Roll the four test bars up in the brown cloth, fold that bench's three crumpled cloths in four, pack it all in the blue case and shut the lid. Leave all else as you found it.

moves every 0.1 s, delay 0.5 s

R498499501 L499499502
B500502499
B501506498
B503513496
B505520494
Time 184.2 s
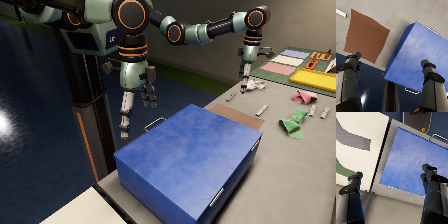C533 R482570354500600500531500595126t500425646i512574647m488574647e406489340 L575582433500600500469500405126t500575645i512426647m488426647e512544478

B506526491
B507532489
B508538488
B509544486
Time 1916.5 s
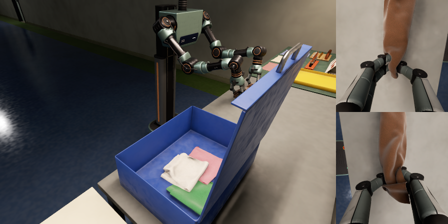C533 R613649537528595514574488433000t500490646i512504647m488506648e536614577 L648649570492596474426512567000t500509646i512496648m488497647e600610643

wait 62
R498494501 L499494502
R498492501 L499492502
R498491501 L499490502
R498491501 L499491502
R499491501 L499491502
R499492502499499500500 L499491503
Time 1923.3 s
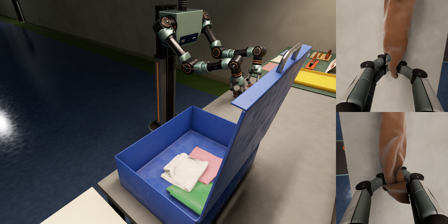C533 R613649537528595514574488433000t500490646i512504647m488506648e536614577 L648649570492596474426512567000t500509646i512496648m488497647e600610643

R498492502 L498492504499499499500
R498492503499499499500 L497493505499498499500
R498493503500498499500 L496494506
R498494503500498499500 L497494506500499500500
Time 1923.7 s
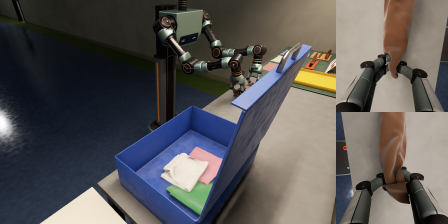C533 R613646537528595514574488433000t500490646i512504647m488506648e537614577 L648646570492596474426512567000t500509646i512496648m488497647e600609642

R498494503 L497494505499498500500
R498494503499499500500 L497493505
R498493503499498500500 L496493506499499499500
R498493503500498499500 L496494506500499499500
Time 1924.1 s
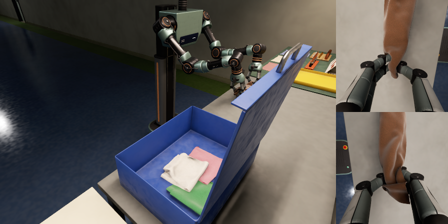C533 R613644538529595514575487435000t500490646i512504647m488506648e537614577 L647645571494596473425513565000t500509646i512496648m488497647e598611643

R498493503500498499500 L497494505500498499500
R498494503 L497493505
R498494503499498499500 L497494505499499500500
R498494503 L497494506499499500500
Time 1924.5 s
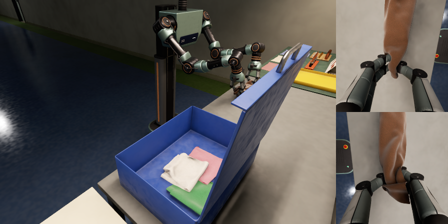C533 R613643538528595513576486437000t500490646i512504647m488506648e537614578 L647643573495596472424514563000t500509646i512496648m488497647e597612644

R498493503 L497494506499498500500
R498494503500498500500 L497494505
R498495502 L498495504500499499500
hold
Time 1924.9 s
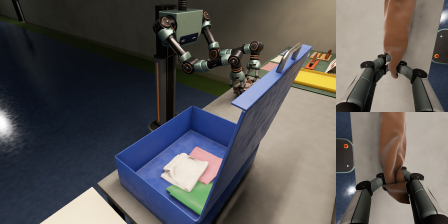C533 R613642539529595514577485438000t500490646i512504647m488506648e537614578 L646642574496596472423515562000t500509646i512496648m488497647e595614645

L498496502500500500500
hold
hold
hold
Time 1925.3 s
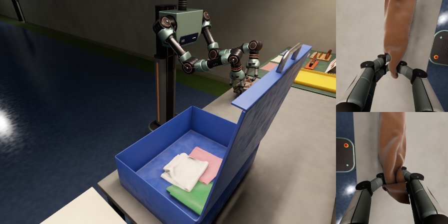C533 R613641540529595514579485440000t500490646i512504647m488506648e538614579 L645641576497596471422516560000t500509646i512496648m488497647e594615645

hold
R498496501
R498493501e500496499 L500493501e503494500
R498487501e500490499 L500487501e503488500
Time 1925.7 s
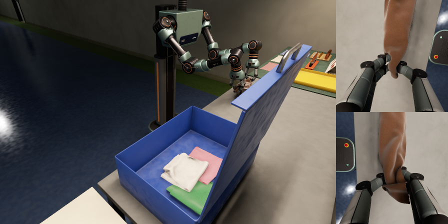C533 R613641540529595514579485440000t500490646i512504647m488506648e538614579 L645641576497596472421516560000t500509646i512496648m488497647e594615645

R498481501e500482498 L499480502e503482500
R498475501e501478498 L498475502e502478500
R498470501e502476497 L498471502e503476499
R498470501e502476497 L499471502e504476498
R499473501e501476498 L500473501e504476499
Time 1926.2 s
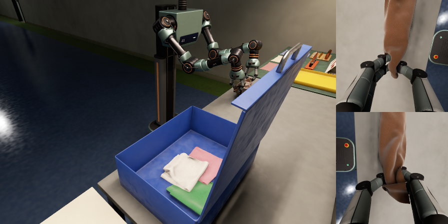C533 R613639540529595514579485440000t500490646i512504647m488506648e538612579 L645639576497596472421516560000t500509646i512496648m488497647e594613645

R499477501e500478498 L499476502e503477500
R499478501e500478498 L499477502e502478500
R498476501e500478498 L499477502e503478500
R498475501e500478498 L499476501e503477500
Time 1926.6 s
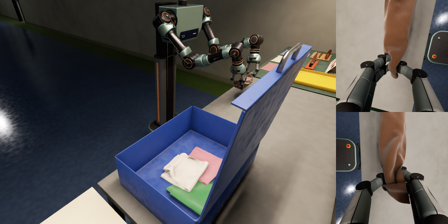C533 R613628540529595514579485440000t500490646i512504647m488506648e538603578 L645629576497596472421516560000t500508646i512496648m488497647e594604645

R498474500e500477498 L499475501e503477499
R498477501e500478498 L499477502e502478500
R498477501e500479498 L499477502e503478500
R498477501e500478498 L499477502e503478500
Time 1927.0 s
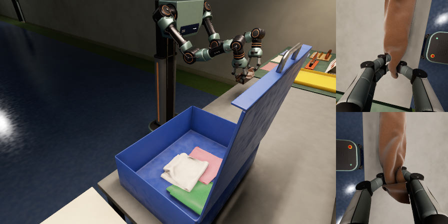C533 R613620540529595514579485440000t500490646i512504647m488506648e538595579 L645620576497596472421515560000t500509646i512496648m488497647e594595645

R498477501e500478498 L499477502e503478500
R498478501e500478498 L498477502e502478500
R498477501e500478498 L499477502e503477500
R498480501e499479499 L499480502e502479501
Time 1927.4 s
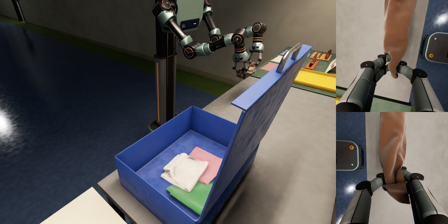C533 R613611540529595514579485440000t500490646i512504647m488506648e538586579 L645611576497596472421516560000t500509646i512496648m488497647e594587645

R498487501e499484499 L499487502e502484501
hold
hold
hold
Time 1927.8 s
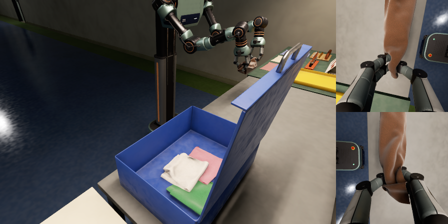C533 R613603540529595514579485440000t500490646i512504647m488506648e538577579 L645603576497596472421516560000t500508646i512496648m488497647e594578645

hold
R498495501
hold
hold
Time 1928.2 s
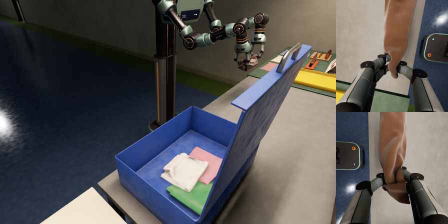C533 R613601540529595514579485440000t500490646i512504647m488506648e537574579 L645601576497596472421515560000t500508646i512496648m488497647e594574645

hold
hold
hold
B500499500
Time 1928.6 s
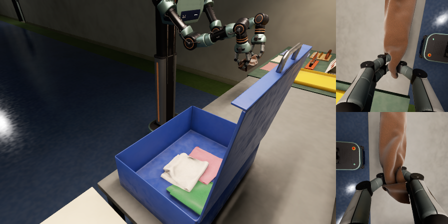C533 R613600540529595514579485440000t500490646i512504647m488506648e537574579 L645600576497596472421516560000t500508646i512496648m488497647e594574645

B500498500
B500497500
hold
B500497500
B500497500
B501497500
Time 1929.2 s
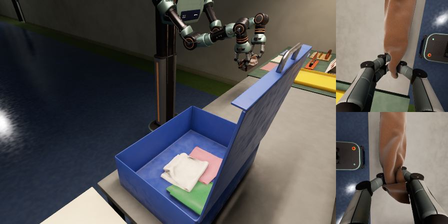C533 R613600540529595514579485440000t500490646i512504647m488506648e537574578 L645600576497596472421516560000t500508646i512496648m488497647e594574645

B501497500
B500496500
B500495500
B500495500
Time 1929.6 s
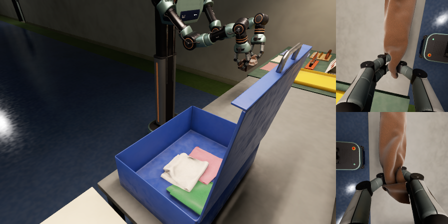C533 R612600539529595514579485440000t500490646i512504647m488506648e536574578 L644600575497596472421516560000t500508646i512496648m488497647e593574644

B500495500
B500495500
B501495500
B501495500
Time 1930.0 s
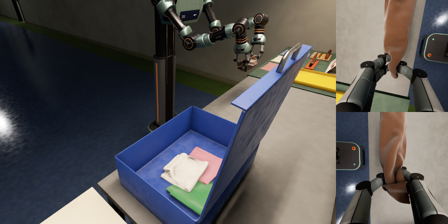C533 R611600538529595514579485440000t500490646i512504647m488506648e536574576 L643601573497596472421515560000t500508646i512496648m488497647e592574643

B501495500
B500494500
B500494500
B500494500
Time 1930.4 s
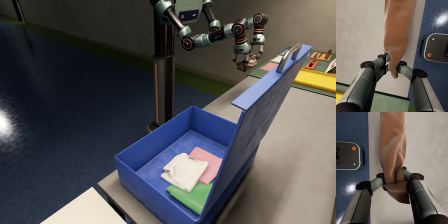C533 R610600536529595514579485440000t500490646i512504647m488506648e534574575 L642600572497596472421516560000t500508646i512496648m488497647e591574641

B501495500
B500495500
B500495500
B500494500
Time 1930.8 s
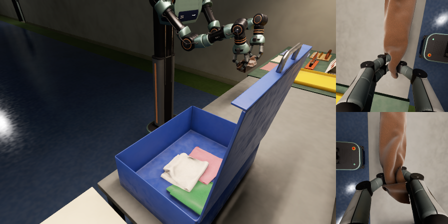C533 R608600534529595514579485440000t500490646i512504647m488506648e533574573 L641600570497596472421515560000t500508646i512496648m488497647e589574639

B501494500
B501494500
B500495500
B500495500
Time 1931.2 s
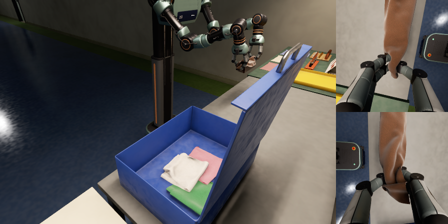C533 R607600532529595514579485440000t500490646i512504647m488506648e531574571 L639601568497596472421515560000t500508646i512496648m488497647e588574638

B500496500
B501496500
B500496500
B500496500
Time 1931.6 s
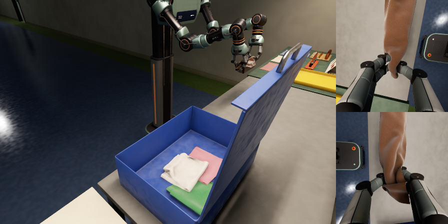C533 R605600530529595514579485440000t500490646i512504647m488506648e530574569 L637600566497596472421516560000t500508646i512496648m488497647e587574636

B500496500
B501497500
B500497500
hold
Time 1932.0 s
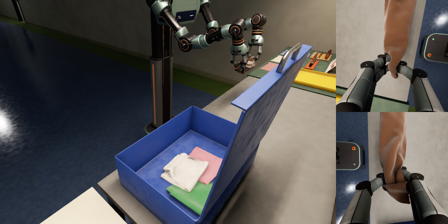C533 R604600529529595514579485440000t500490646i512504647m488506648e529574568 L637600565497596472421516560000t500508646i512496648m488498647e585574634

B500498500
hold
B500498500
hold
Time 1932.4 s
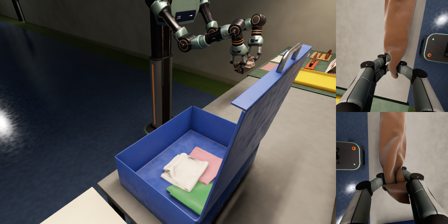C533 R603600528529595514579485440000t500490646i512504647m488506648e528574567 L636600564497596472421516560000t500508646i512496648m488498647e585574633

hold
hold
hold
B501499500
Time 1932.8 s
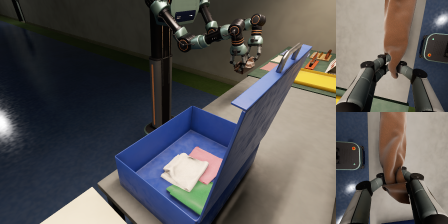C533 R603600527529595514579485440000t500490646i512504647m488506648e528574566 L635600563497596472421516560000t500508646i512496648m488498647e584574633

hold
B500498500
hold
B500497500
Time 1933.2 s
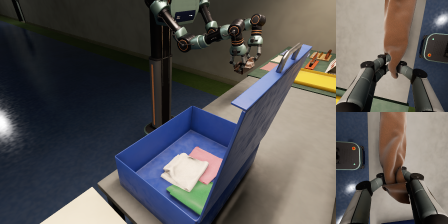C533 R603600527529595514579485440000t500490646i512504647m488506648e527574566 L635600563497596472421516560000t500508646i512496648m488498647e584574632

B500497500
B500496500
B500497500
B501496500
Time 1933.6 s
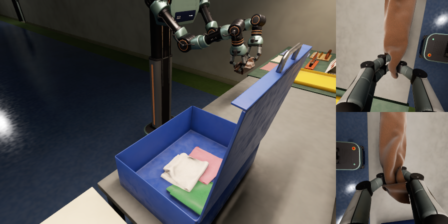C533 R603600527529595514579485440000t500490646i512504647m488506648e527574565 L635601562497596472421515560000t500508646i512496648m488498647e584574632

B501496500
B500495500
B500495500
B500495500
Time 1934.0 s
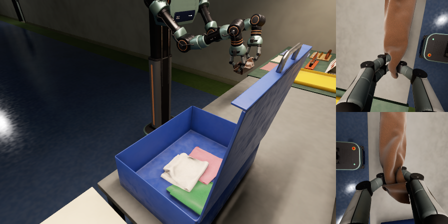C533 R602600526529595514579485440000t500490646i512504647m488506648e526574564 L634600562497596472421516560000t500508646i512496648m488498647e583574631

B501495500
B501495500
B500495500
B500495500
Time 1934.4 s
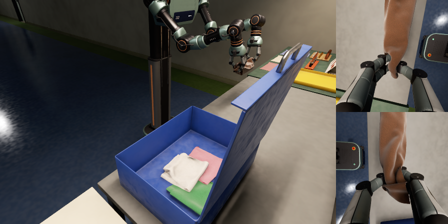C533 R601600524529595514579485440000t500490646i512504647m488506648e525574563 L633600560497596472421515560000t500508646i512496648m488498647e582574629

B500494500
B501494500
B500494500
B500494500
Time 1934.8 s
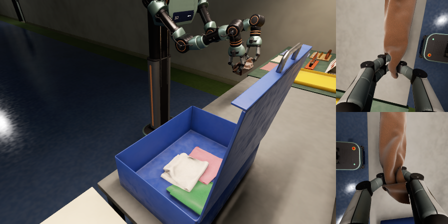C533 R599600522529595514579485440000t500490646i512504647m488506648e524574561 L631600558497596472421515560000t500508646i512496648m488498647e580574628

B500494500
B501495500
B501495500
B501495500
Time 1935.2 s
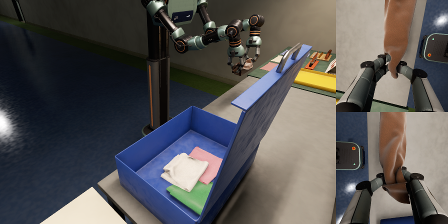C533 R598600521529595514579485440000t500490646i512504647m488506648e522574559 L630600556497596472421516560000t500508646i512496648m488498647e579574626

B500495500
B500496500
B500496500
B500496500
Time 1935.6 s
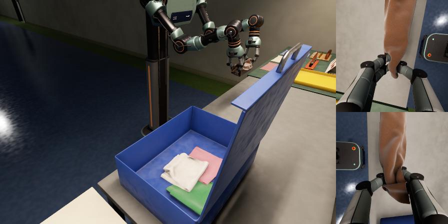C533 R596600519529595514579485440000t500490646i512504647m488506648e521574557 L628600554497596472421516560000t500508646i512496648m488498647e578574624

B500496500
B501496500
B501497500
B500497500
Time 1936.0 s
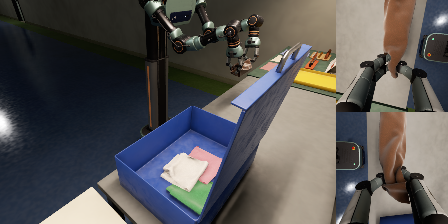C533 R595600517529595514579485440000t500490646i512504647m488506648e520574556 L627600553497596472421516560000t500508646i512496648m488498647e576574622

hold
B500498500
B500498500
hold
